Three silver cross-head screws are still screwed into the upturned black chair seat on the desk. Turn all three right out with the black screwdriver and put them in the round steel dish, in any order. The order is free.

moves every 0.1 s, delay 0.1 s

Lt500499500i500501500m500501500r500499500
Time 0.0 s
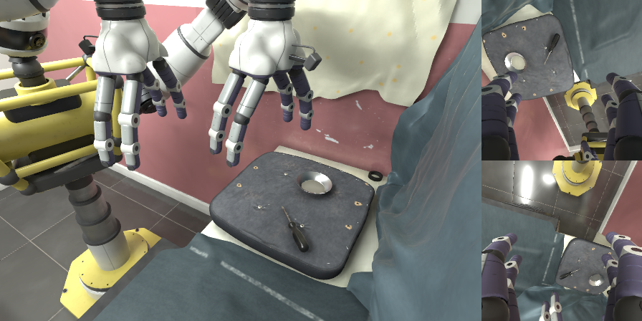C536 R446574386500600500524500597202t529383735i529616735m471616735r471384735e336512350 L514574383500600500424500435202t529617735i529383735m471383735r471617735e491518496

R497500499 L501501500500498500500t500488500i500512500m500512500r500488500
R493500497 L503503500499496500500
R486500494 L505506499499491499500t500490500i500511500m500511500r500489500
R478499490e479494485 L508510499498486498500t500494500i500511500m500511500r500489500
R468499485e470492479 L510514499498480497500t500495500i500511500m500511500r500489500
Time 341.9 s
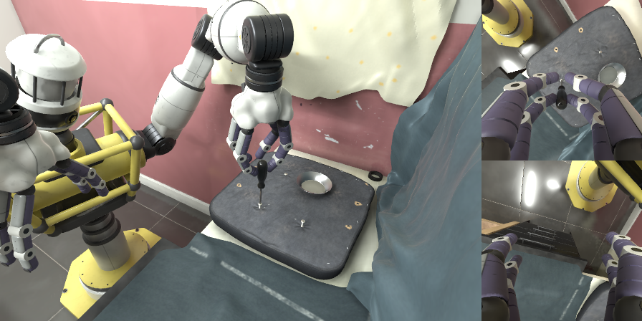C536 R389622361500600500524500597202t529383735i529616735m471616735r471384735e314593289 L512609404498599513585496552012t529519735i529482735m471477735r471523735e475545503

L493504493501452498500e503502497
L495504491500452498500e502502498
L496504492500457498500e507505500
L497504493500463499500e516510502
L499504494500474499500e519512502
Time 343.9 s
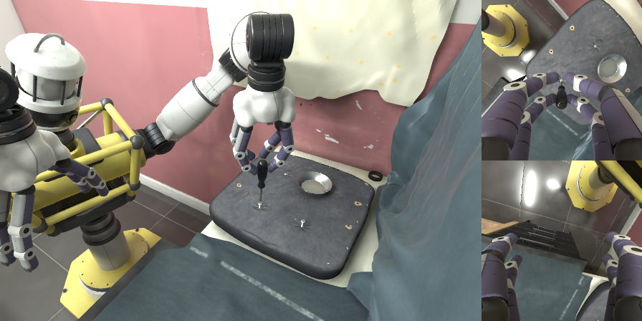C536 R390622361500600500524500597202t529383735i529616735m471616735r471384735e314593289 L515608405500599514600499503012t529519735i529482735m471477735r471523735e499565503

L510500498501544502500e502502498
L510501496501545502500e503504497
L509501495501546502500e505506498
L508501494500547502500e507508498
L507500492500548502500e509510498
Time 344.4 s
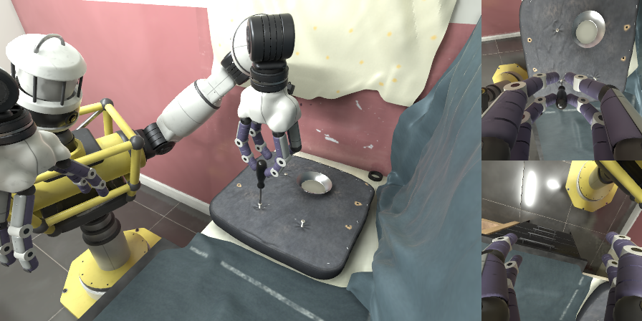C536 R390622361500600500524500597202t529383735i529616735m471616735r471384735e314593289 L520608403506599513572504431012t529519735i529482735m471477735r471523735e501567502

L506501491500547502500e509510497
L503501489501548503500e509511496
L501501489500548503500e509511495
L500502489500548503500e509512496
L498501490500549503500e509513496
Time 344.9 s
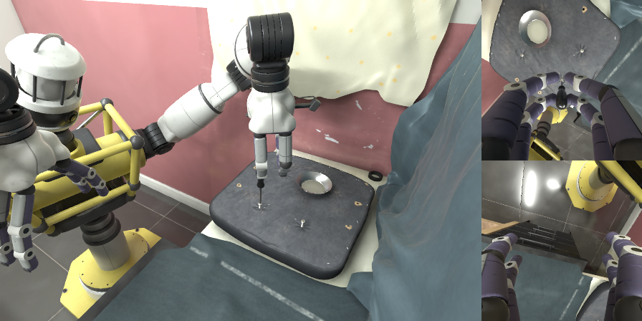C536 R390622361500600500524500597202t529383735i529616735m471616735r471384735e314593289 L522609397509599505480507402012t529519735i529482735m471477736r471523735e507574499

L496501490500549503500e509512496
L493500491500548503500e508511496
L492501492500548503500e507510495
L491501494500549503500e505508497
L490501496501548503500e503505498
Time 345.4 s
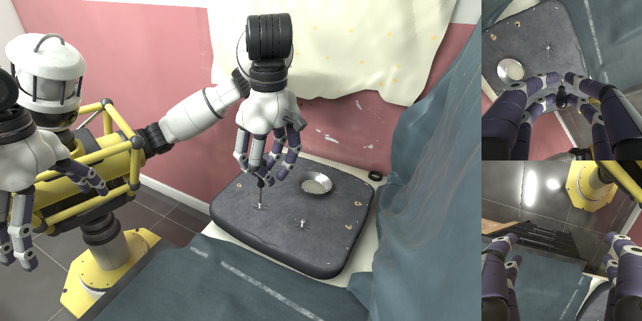C536 R390622361500600500524500597202t529383735i529616735m471616735r471384735e314593289 L519609392505600499409504459012t529519735i529482735m471477736r471523735e511580497

L489500498501549504500e502503498
L489500499501548504500e500501500
L490501501500548504500e499499501
L490500503500547503500e497495502
L490499505501546503500e496494503
